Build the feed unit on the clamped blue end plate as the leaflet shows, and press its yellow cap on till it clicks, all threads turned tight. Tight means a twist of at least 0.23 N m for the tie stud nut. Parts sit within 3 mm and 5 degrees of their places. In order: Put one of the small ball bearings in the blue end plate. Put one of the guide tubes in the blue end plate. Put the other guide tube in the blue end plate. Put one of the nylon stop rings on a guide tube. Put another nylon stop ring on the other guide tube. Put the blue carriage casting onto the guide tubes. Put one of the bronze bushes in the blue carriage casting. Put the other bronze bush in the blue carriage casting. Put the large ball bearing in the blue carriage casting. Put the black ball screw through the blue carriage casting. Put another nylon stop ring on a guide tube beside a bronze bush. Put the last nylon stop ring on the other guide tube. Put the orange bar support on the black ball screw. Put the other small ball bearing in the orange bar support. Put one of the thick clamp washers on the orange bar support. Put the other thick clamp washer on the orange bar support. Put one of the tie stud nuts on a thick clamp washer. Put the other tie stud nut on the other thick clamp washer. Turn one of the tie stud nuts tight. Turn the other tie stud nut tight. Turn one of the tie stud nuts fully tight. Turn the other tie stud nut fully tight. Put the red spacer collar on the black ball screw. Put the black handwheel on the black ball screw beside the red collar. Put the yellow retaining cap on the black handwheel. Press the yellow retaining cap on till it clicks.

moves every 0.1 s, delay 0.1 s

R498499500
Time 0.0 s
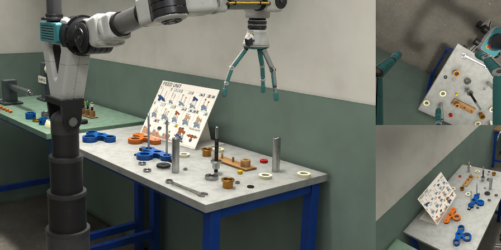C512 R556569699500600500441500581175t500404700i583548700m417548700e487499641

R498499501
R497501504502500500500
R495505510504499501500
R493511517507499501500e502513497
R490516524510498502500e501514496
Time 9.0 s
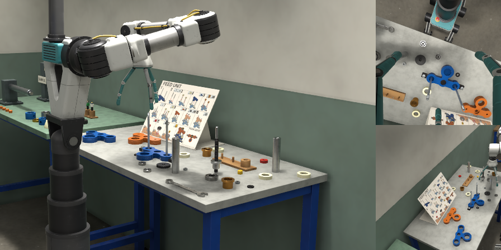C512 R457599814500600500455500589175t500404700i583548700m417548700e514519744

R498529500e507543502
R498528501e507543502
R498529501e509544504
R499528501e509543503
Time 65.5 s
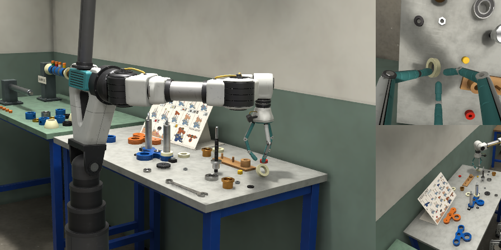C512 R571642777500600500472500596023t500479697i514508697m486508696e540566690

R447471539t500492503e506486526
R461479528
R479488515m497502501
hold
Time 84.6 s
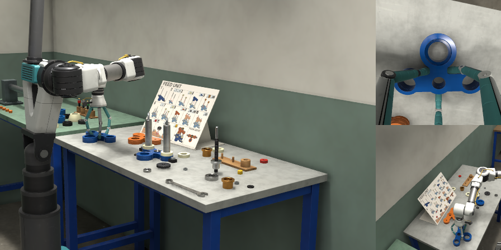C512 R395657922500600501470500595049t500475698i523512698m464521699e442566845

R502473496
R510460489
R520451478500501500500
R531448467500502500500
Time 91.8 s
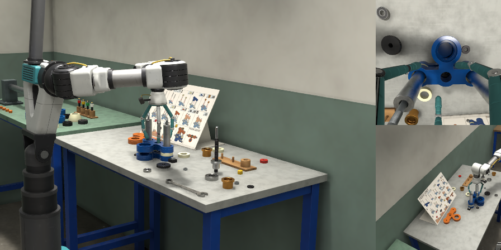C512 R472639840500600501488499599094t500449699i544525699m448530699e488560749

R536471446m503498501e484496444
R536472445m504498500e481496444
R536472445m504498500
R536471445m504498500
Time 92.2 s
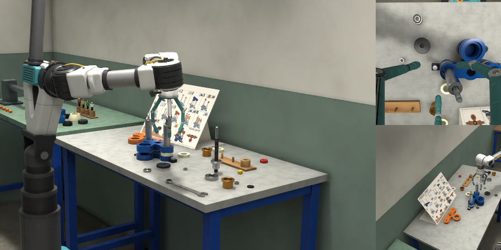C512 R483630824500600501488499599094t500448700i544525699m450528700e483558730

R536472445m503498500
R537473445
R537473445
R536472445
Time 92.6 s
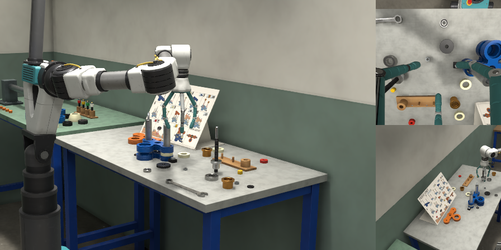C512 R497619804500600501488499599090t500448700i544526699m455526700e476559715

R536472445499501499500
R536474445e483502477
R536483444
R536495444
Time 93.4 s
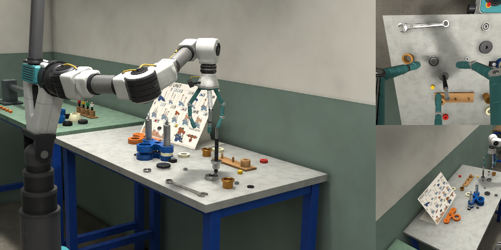C512 R522614767500600501489499599090t500448700i544526699m455526700e465563698

R527549458
R526550459
R525548461
R522545465
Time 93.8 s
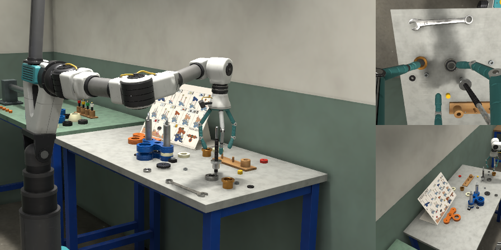C512 R532630753500600501489499599090t500448700i544526699m455526700e461567694

R517535473
R511525482
R505513490
R501505496
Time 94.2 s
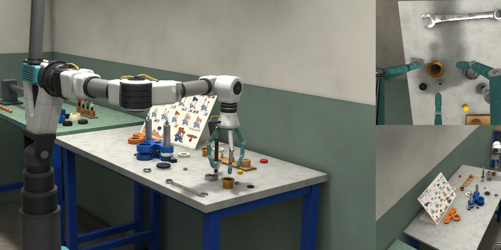C512 R539644743500600500489500599090t500448700i544526699m455526700e460569693

hold
hold
hold
R499508501500499500500t500505500i495497500m505497500
R499517500t500511500i490494500m510495500
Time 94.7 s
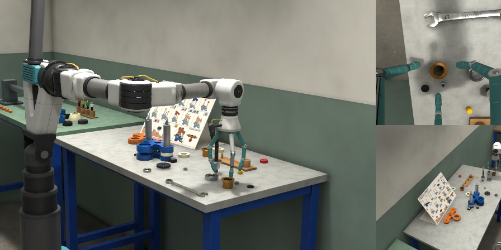C512 R540646742501600500489500599090t500448700i544526699m455526700e460569693

R499522500t500512500i490494500m510494500
R499520500t500504500i496498500m505497500
R498512500t500512498i484491497m516491497
Rt500501500i499499500m501499500
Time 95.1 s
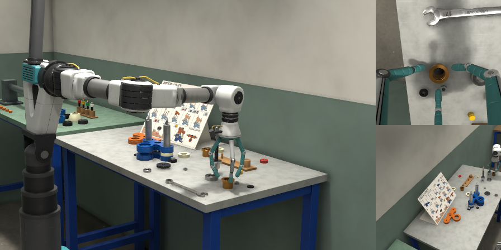C512 R540652741500600500488500599067t500460700i534520699m465520700e460570693

Rt500512498i487493498m513493498
Rt500497501i506503502m494503502
Rm496503501
Ri508504501m493504501
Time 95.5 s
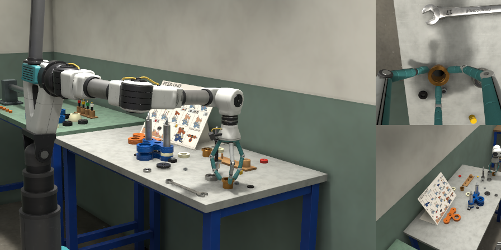C512 R540654741500600500488500599047t500469698i525515698m475515698e460570693

Rt500502500i498499500m502499500
Rt500509500i491495500m508495500
Rt500502500i498499500m502499500
Rt500507499i492496498m508495498
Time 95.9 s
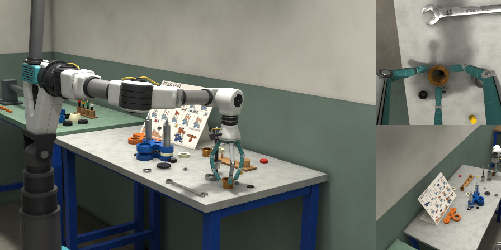C512 R540654741500600500488500599053t500467700i528516700m472516700e460570693

Rt500504500i497498500m503498500
Ri496498500m504498500
Rt500502500m503498500
Rt500507498i490494497m510494497
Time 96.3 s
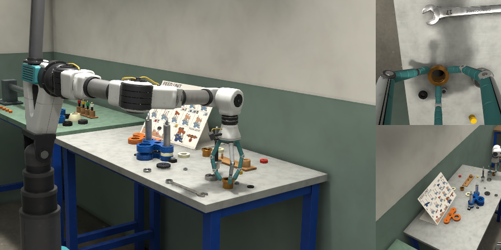C512 R540654741500600500488500599044t500472700i525514700m475514700e460570693

Rt500512496i484491495m517491495
Rt500513496i483490494m517490494
hold
R499489501
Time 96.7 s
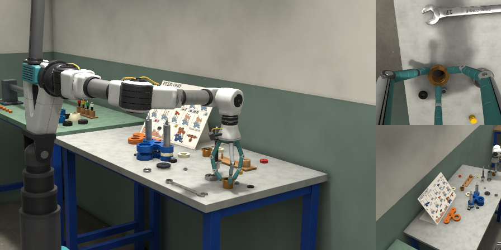C512 R540654741500600500488500599042t500473699i524514699m477514699e460570693

R499477501
R496461506
R491450513
R484444523
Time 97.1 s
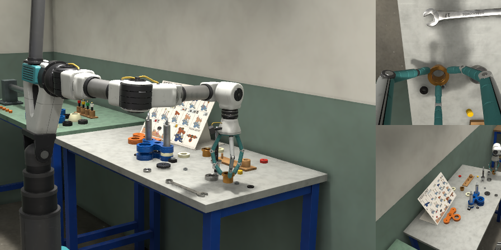C512 R540646742500600500488500599041t500473699i524514699m477513699e460570693

R478444531
R475445537
R474446539
R474446540
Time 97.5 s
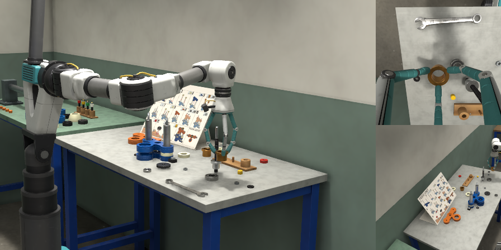C512 R533628752501600500488500599041t500473699i524514699m477513699e461568694

R473447540
R473447540
R473448540e516485518
R471455544
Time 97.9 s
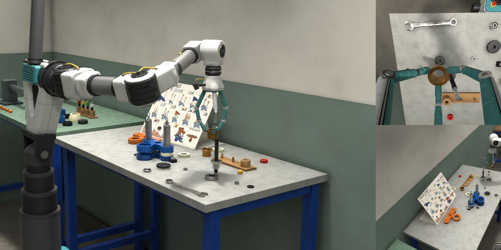C512 R525611766501600500488500599041t500473699i524514699m477513699e465565698

R467465549m517491495
R464476554
R463484557
R462488558
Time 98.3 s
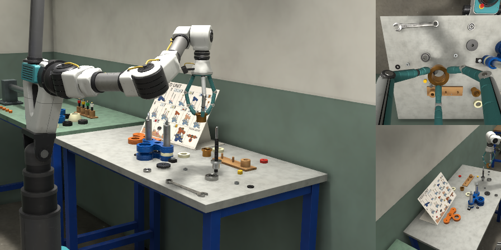C512 R514600782501600500488500599041t500473699i524514699m477514699e471560706

R461489558
R461489558
R461489558
R462488558
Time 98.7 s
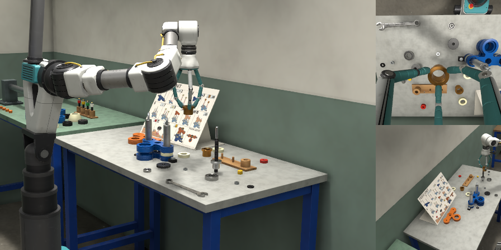C512 R502597801501600500488500599041t500473699i524514699m477514699e477557718

R461489558e511474540
R462490558
R462493556
R467505548
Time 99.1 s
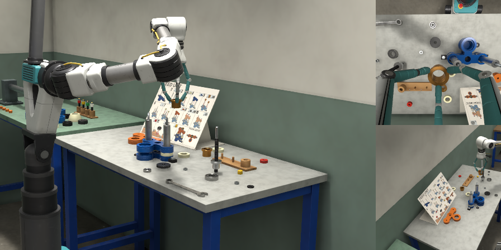C512 R491594819501600500488500599041t500473699i524514699m477514699e482550732

R474521538
R484538522
R492547511e504519501
R496544503
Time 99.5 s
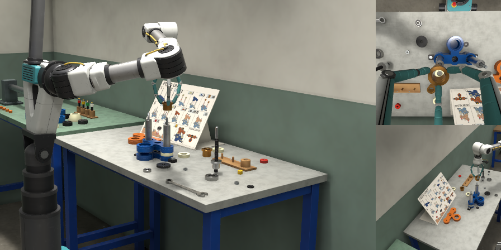C512 R481602833500600500488500599041t500473699i524514699m477514699e485548744

R498533500
R498519500
hold
hold
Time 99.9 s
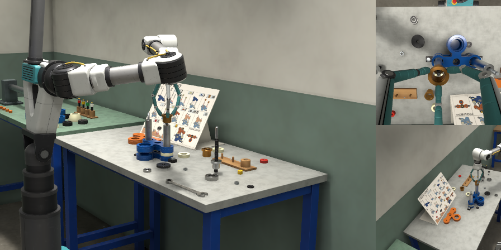C512 R481613833500600500488500599041t500473699i524514699m477514699e486554743

R498499500500499500500t500511498i483491495m517491495
hold
hold
hold
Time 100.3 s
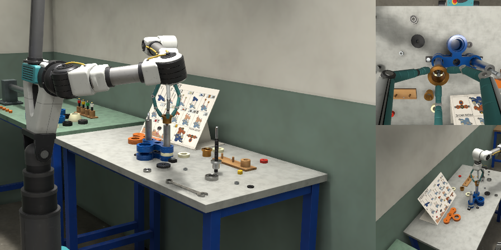C512 R481613833500600500488500599042t500473699i524514699m477514699e486554743

R498503500
R498509501
R498518501
R498525501
R499536500
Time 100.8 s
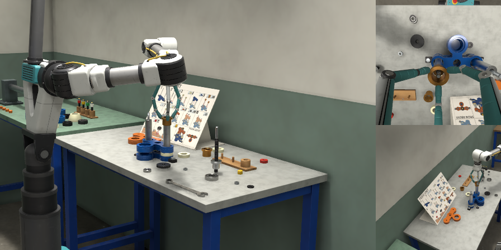C512 R481616833500600500488500599042t500473699i524514699m477514699e486555743

R499544500
R499546500e501520496
R499540501
R499530500
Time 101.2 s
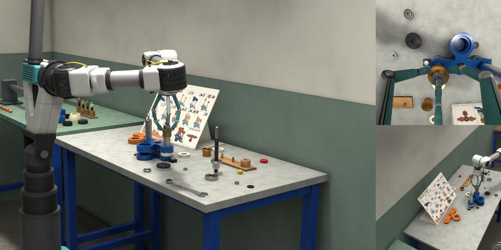C512 R481630833500600500488500599042t500473699i524514699m477514699e487562742

R499522500
R499518500
R499517501
R498512500
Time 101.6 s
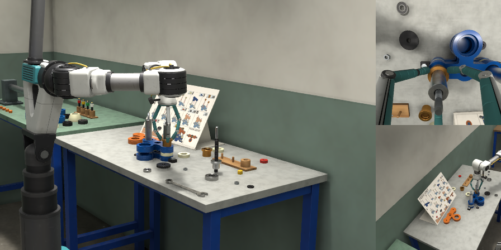C512 R481639833500600500487500599042t500473699i524514699m477514699e487566742

R499506500
hold
hold
R498500501t500509498i487493496m513494496
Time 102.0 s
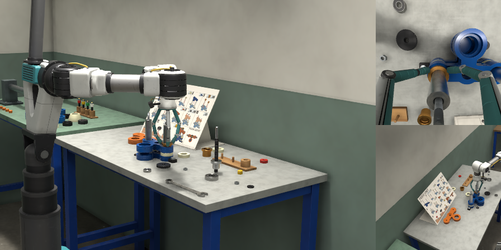C512 R481643833500600500488500599042t500473699i524514699m477514699e487567742

Rt500503499i496498499m504498499
Rt500499500i501500500m499500500
R499496500t500499500i501501500m499500500
R500485500t500498500i501501500m499501500
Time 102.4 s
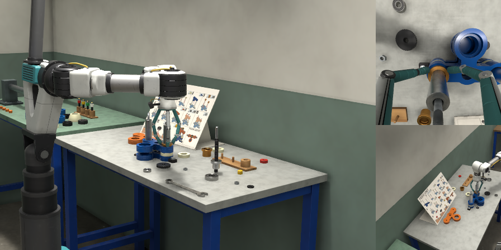C512 R481643834500600500488500599043t500472699i524514699m476514699e487568742

R501471501t500498500i502501500m498501500
R505454503t500494500i506503500m494504500
R509441505t500493500i506503500m493504500e499474503
R514440507e499473506
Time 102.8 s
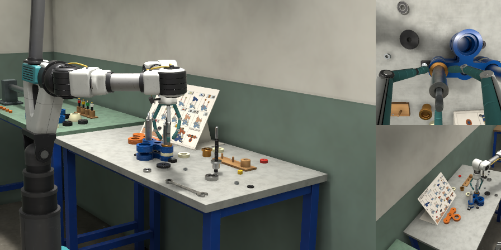C512 R482636834500600500488500599050t500468699i527516699m473516699e487565742

R520448509
R530473513
R540499517
R547523521500501500500
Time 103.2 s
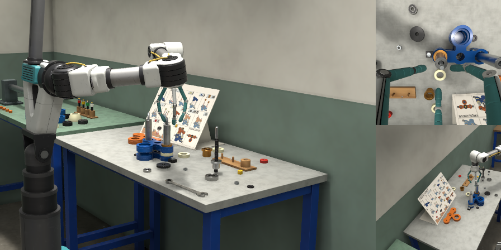C512 R489619837500600500487500599061t500463699i531518699m468519699e487557746

R551536522
R552541522500501499500e504517525
R552542522
R549541521
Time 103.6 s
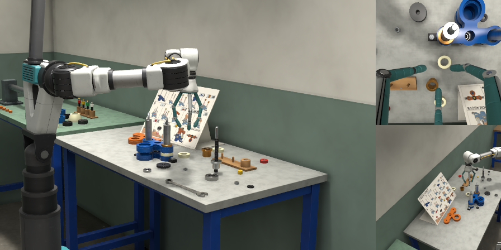C512 R505629844499600500488500599061t500463699i531518699m468519699e488562754

R545539519
R534532514
R523523510
R511513505
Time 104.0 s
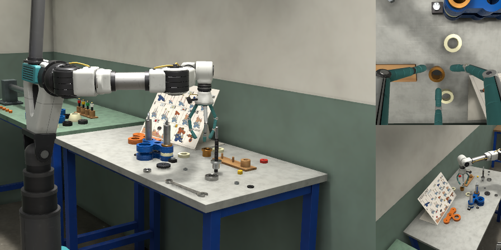C512 R521642850499600500489500599061t500463699i531518699m468519699e489568764

hold
hold
hold
hold
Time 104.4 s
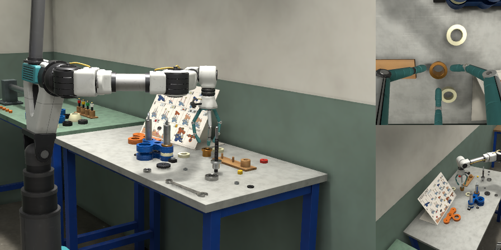C512 R524646852500600500489500599061t500463699i531518699m468519699e489569766

R498509499
R499518499
R499523499
R499519500
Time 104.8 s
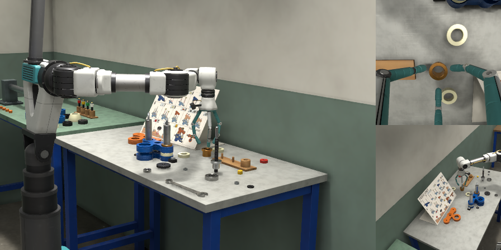C512 R524648851500600500489500599061t500463699i531518699m468519699e489571766

R498512500
hold
hold
hold
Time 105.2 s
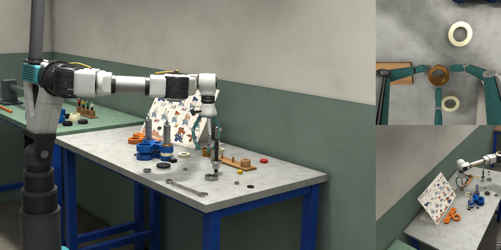C512 R524654851500600500489500599061t500463699i531518699m468519699e489573766

hold
Rt500505500i496498500m504497500
Rt500510500i491495500m509495500
Rt500501500i499500500m501499500
Rt500505499i493496499m507496499
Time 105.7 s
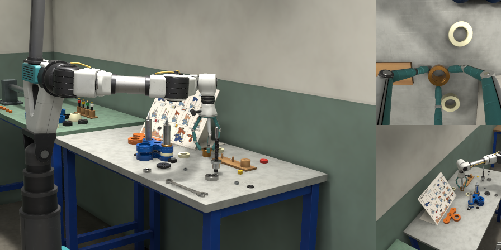C512 R524654851500600500489500599047t500470699i526515699m474515699e489573766

Rt500510498i487492497m513493497
Rt500516497i481489495m518490495
hold
Rt500512497m516491495
